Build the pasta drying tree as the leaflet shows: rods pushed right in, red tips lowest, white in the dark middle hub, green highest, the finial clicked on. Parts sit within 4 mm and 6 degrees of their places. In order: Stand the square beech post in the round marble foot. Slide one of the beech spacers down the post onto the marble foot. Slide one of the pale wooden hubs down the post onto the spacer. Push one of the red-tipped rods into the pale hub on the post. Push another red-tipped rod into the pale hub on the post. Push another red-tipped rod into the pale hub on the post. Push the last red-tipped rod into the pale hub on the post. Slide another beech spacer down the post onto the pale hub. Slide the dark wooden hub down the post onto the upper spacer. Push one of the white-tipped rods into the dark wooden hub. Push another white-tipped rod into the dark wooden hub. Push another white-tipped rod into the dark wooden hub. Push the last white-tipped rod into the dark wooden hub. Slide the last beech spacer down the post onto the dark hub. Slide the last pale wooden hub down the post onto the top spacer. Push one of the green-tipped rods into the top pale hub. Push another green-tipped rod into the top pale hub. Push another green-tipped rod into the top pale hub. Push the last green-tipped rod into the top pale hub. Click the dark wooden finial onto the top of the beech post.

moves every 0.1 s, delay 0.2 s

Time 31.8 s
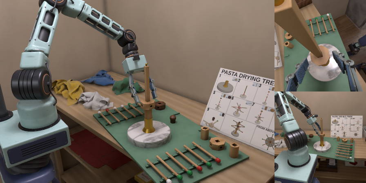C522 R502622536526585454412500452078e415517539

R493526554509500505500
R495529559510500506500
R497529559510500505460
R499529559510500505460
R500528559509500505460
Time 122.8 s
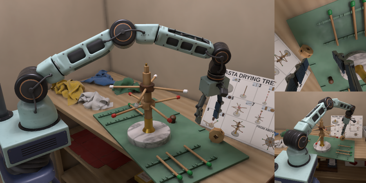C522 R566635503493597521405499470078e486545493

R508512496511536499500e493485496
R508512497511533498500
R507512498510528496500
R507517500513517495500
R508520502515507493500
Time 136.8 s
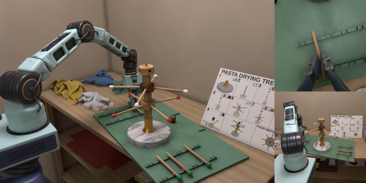C522 R489659596507599488412500452009e437547544

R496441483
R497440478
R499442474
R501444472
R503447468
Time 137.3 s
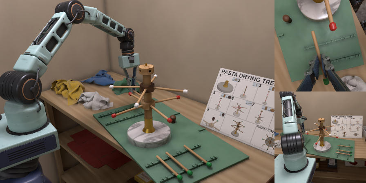C522 R487628586507599489412501452009e431524532

R505448465
R505449464
R504448465
R502451470
R500456475
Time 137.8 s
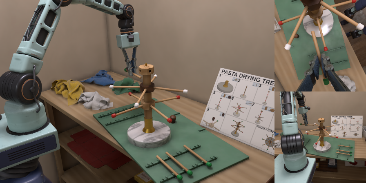C522 R489599568507599489412501452008e425508515

R500473482
R501491488
R502500495
hold
hold
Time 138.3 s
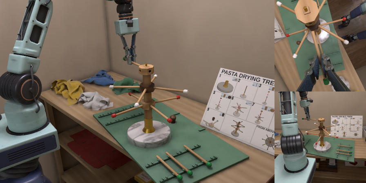C522 R489587559507599488412500452008e422503508

R503500495500499500500
R505500489
R506500488
R505500491
R504501492
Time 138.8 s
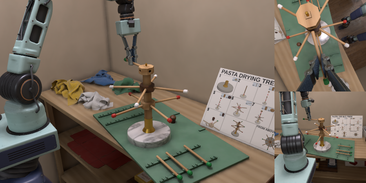C522 R491587556507599488413500451008e422502506

R504500492
R505500491
R505500491
R505500492
R504500493
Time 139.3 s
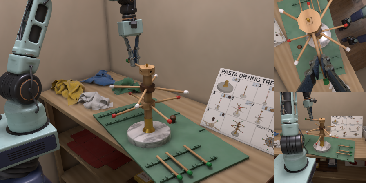C522 R493587551507599488413500451008e422501505

R503500495
hold
hold
hold
hold
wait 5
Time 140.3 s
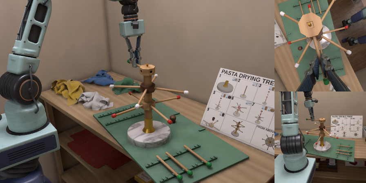C522 R494587549507599488413500451008e422501504

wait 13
R500500499500500500520
hold
hold
hold
R500499501
R500492501
R500482502501499500500
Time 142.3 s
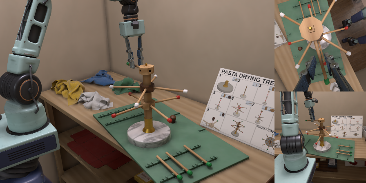C522 R494587549507599488413500451028e422501504

R506477499502498500500
R515478494503497501500
R522481490503488501500
R525484486503476501500
R526488483504468501500
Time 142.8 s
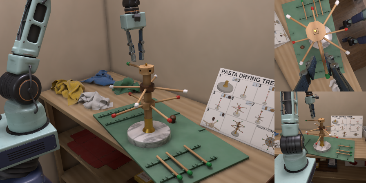C522 R499577548506599492415501447028e424501501

R528492479504463501500
R529497476503462501500
R527502475503462502500
R526508474503461503500
R526514472502461502500
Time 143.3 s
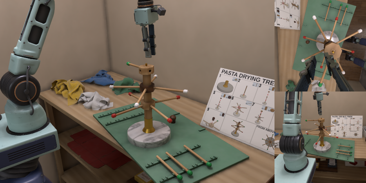C522 R513573537506600503464504407028e432502495

R525519471501461502500
R524524470501461503500
R524531469500461503500
R523535470500462503500
R522540470499462503500
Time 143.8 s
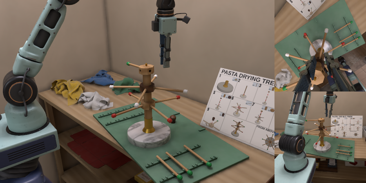C522 R528585519494600506543508410028e448509489

R522546469499461502500
R522551470499461502500
R521553471498462502500
R521555474498464501500
R521557475498465501500
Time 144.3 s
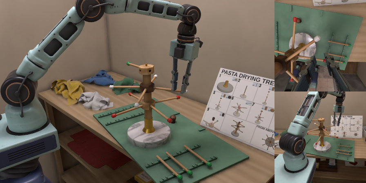C522 R539607504487599499588511455028e465525485

R519558477498466500500
R518560479497465500500
R515557483497465500500
R513552486497467499500
R509539492498476499500
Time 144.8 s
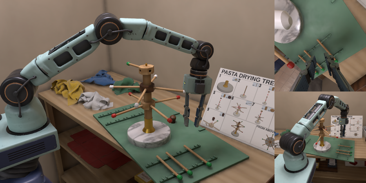C522 R549639491488598486597514519028e477543482

R504526498499486499500
R501512500500494498500
hold
hold
hold
